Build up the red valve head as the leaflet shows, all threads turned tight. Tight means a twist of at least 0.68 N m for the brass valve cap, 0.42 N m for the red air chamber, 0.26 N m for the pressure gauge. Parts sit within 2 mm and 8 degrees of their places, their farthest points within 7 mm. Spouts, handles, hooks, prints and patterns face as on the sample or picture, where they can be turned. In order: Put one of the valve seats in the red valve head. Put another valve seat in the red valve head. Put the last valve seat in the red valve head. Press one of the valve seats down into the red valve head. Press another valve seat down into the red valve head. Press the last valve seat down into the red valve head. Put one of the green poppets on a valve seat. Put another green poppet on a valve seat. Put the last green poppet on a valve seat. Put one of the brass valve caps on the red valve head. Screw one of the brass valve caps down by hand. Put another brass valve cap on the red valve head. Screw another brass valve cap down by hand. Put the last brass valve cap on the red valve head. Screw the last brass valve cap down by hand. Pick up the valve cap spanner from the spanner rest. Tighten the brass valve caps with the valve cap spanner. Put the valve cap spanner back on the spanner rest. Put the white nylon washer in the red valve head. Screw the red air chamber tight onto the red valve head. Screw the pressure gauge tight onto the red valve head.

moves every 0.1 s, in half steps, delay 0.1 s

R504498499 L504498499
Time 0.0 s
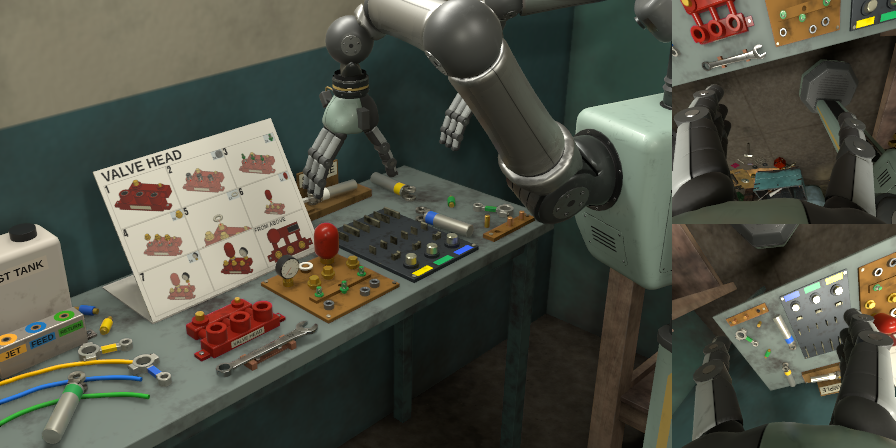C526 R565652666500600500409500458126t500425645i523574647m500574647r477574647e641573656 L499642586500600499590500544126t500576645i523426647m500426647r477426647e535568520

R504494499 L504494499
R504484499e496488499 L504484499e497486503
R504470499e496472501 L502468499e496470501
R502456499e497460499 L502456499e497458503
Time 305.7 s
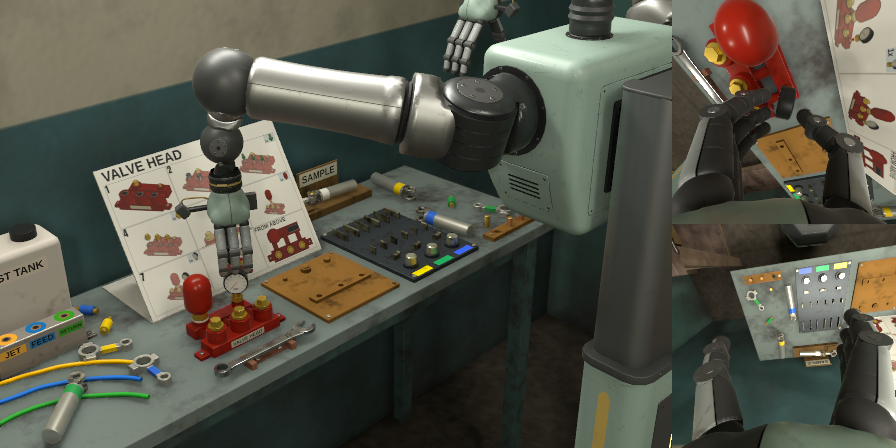C526 R566620689500600499423500436126t500425645i523574647m500574647r477574647e639540671 L441695605502600493483507598029t500524645i523477647m500477647r477477647e455589546

L500540500i500505500e499528514
L502524500t500495500i500505500m500505500r500506500e499522508
Lt500495500i500506500m500505500r500505500e498514500
Lt500499500i500501500m500501500r500501500
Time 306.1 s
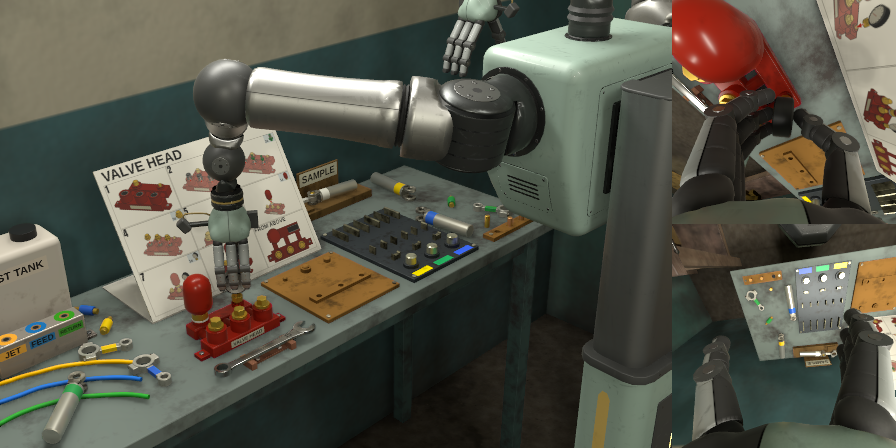C526 R566620689500600499423500436126t500425645i523574647m500574647r477574647e639540671 L441701605502600493488507599018t500519645i523483647m500483647r477483647e454593547

L502498498500492500500t500496498i500501499m500502499r500503498
L502498498500458500500t500492497i500503499m500503499r500504498
L502498498500420500500t500490496i500504498m500504498r500506498
L502498498500402500500e497510492
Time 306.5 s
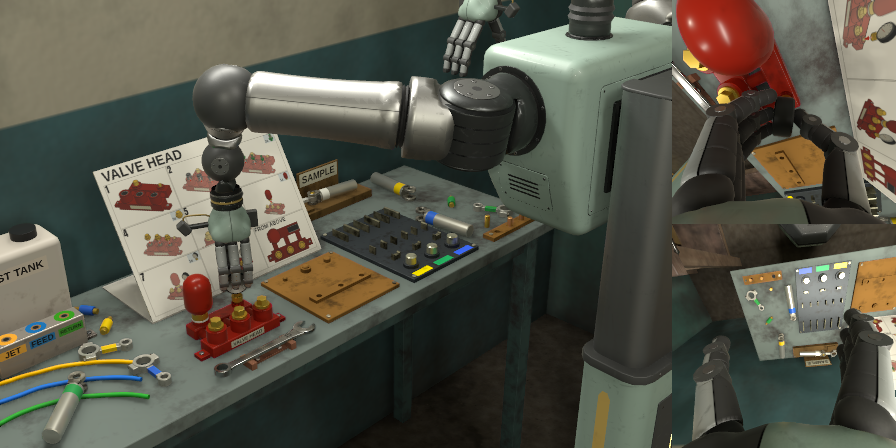C526 R566620689500600499423500436126t500425645i523574647m500574647r477574647e639540671 L441701604504600494450507586017t500517644i523484646m500483646r477483647e454595546

L502496496500400500500t500490496i500505498m500506498r500507498
L502496498500400500500t500491497
L502498498500406500500e497514486
L502496498500440502500m500505499
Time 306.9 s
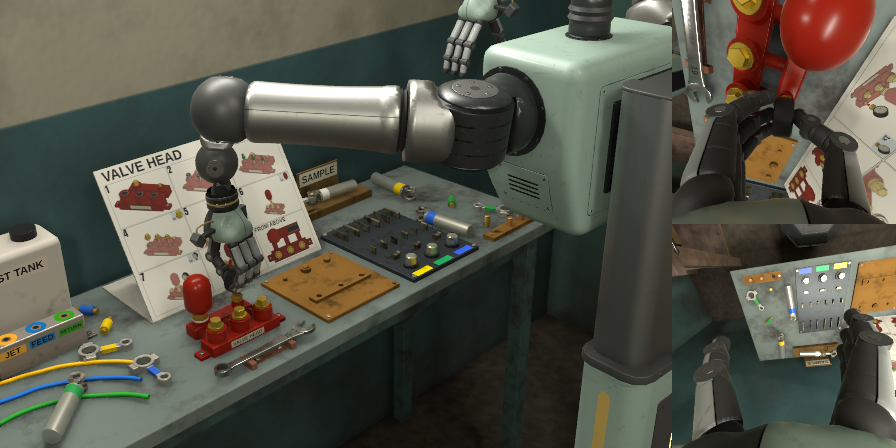C526 R566620689500600499423500436126t500425645i523574647m500574647r477574647e640540671 L441701604507600497408508539016t500517644i523484646m500483646r477484647e453598543

L504494498500478502500
L504490498
L502488500
L502490500
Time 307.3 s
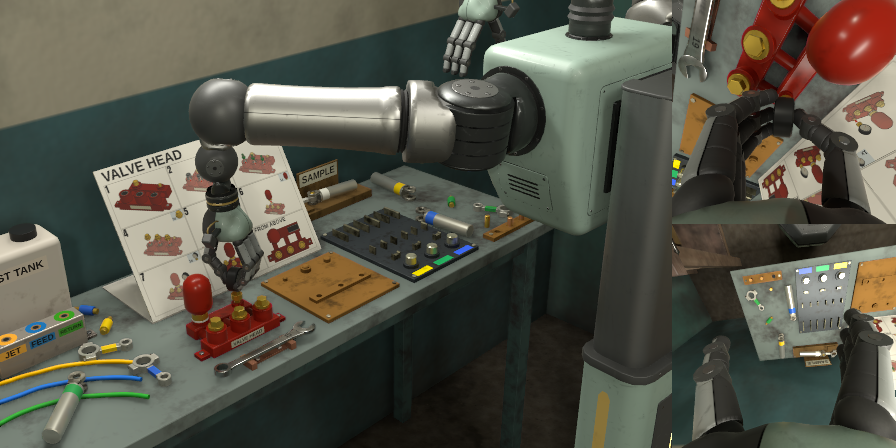C526 R566620689500600499423500436126t500425645i523574647m500574647r477574647e639540671 L441699604507600498405507530016t500518644i523484646m500483646r477484647e453597541

hold
hold
hold
L502492498
L502488498500498500500
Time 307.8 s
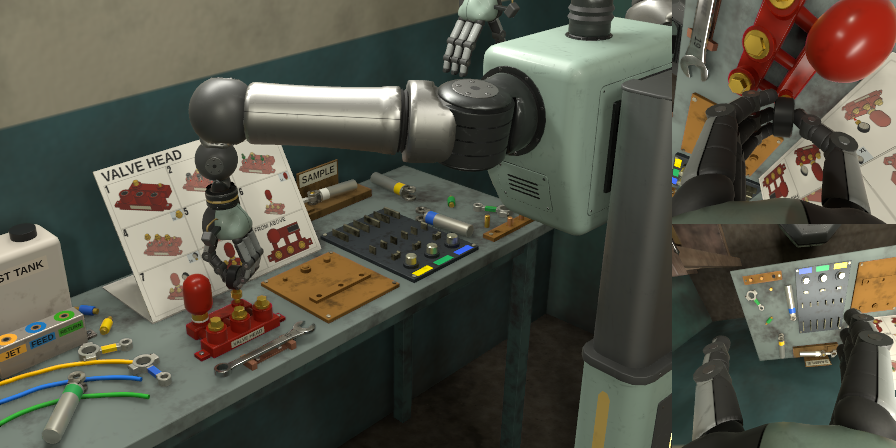C526 R566620689500600499423500436126t500425645i523574647m500574647r477574647e639540671 L441698604507600498405507530016t500518644i523484646m500483646r477484647e453597541

L502484500500480500500
L502482500500458500500
L504484500500434500500
L504490498500416500500
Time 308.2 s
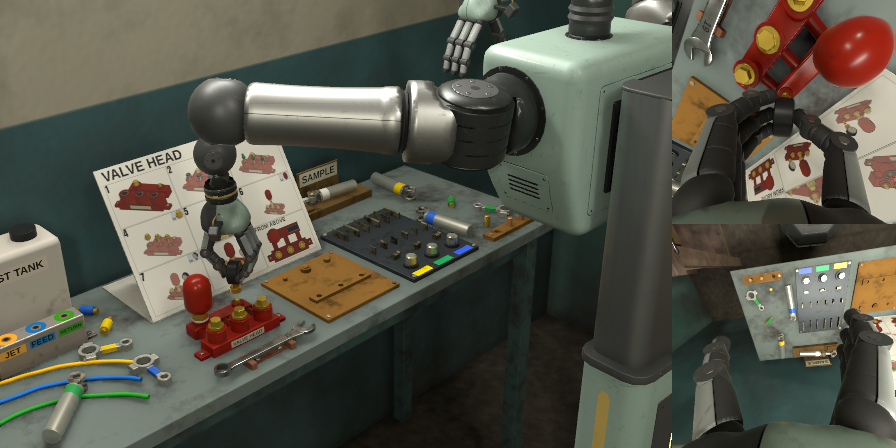C526 R566620689500600499423500436126t500425645i523574647m500574647r477574647e639540671 L441695604507600500400507493016t500518644i523484646m500483646r477484647e453597539

L504492498500406500500e499510484
L502492500500404500500e499506488
L502494500500404500500e499506488
L504496500500402500500
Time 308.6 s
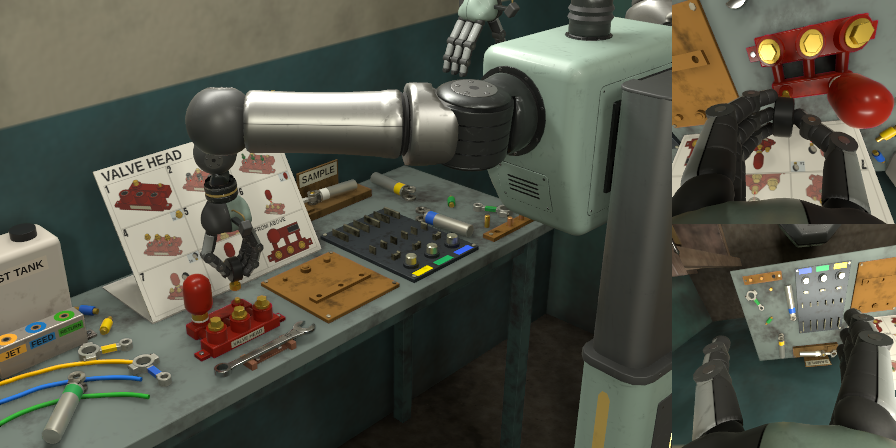C526 R566620689500600499423500436126t500425645i523574647m500574647r477574647e639539671 L441694604506600504430507429016t500518644i523484646m500483646r477484647e453599535

L504496500500402500500
L504496500500404500500e502498496
L504498498500404500500
L504496500500404500500e500500500
